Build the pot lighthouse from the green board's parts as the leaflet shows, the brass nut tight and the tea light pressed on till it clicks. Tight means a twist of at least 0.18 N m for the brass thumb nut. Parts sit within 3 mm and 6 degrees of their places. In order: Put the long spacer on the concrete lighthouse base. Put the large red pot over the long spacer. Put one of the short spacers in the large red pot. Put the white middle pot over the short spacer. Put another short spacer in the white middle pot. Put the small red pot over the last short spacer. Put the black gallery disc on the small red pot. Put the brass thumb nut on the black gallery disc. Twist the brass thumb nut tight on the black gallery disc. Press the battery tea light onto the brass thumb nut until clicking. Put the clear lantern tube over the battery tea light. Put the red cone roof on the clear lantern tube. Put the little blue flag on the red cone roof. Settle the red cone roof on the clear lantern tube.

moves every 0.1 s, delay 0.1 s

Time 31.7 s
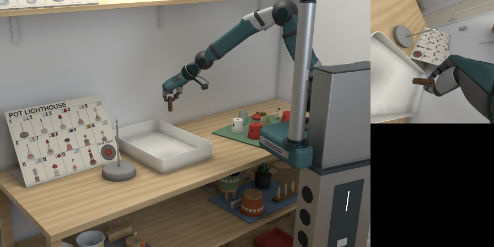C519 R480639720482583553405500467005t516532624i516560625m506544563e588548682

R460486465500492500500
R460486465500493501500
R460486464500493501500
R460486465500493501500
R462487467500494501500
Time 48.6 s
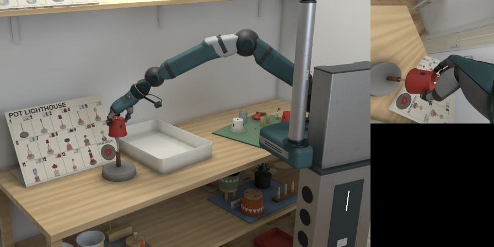C519 R435651681471585544416499446037t515511624i515583626m506544569e555573673

hold
hold
R500496500
R500492500
R501490500
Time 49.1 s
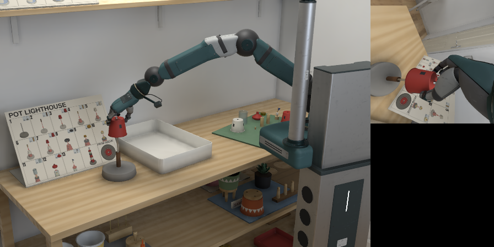C519 R435649681470585544416499445037t516511624i515583626m506544569e555572673

R501492500
hold
R500498501
hold
hold
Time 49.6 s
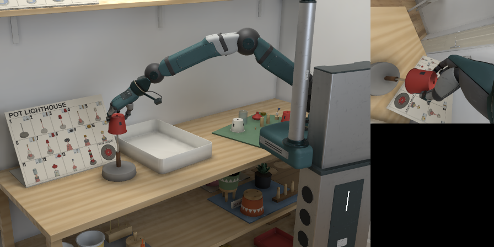C519 R435647681471585544416499446037t516511624i515583626m506544569e556571673

R499500500t499503500
hold
hold
R500500501
hold
hold
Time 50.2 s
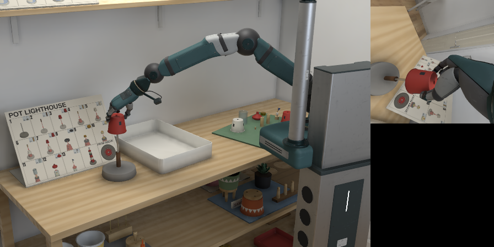C519 R434647681471585544416499446037t515511624i515583626m506544569e556572673

hold
R501502500
R501504500
R500504500
R500504500
R501505500
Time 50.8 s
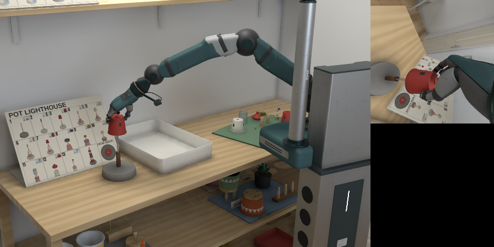C519 R434649681470585544416499446037t515511624i515583626m506544569e555572673

R501505500
R500504500
R500503500
R500502500
hold
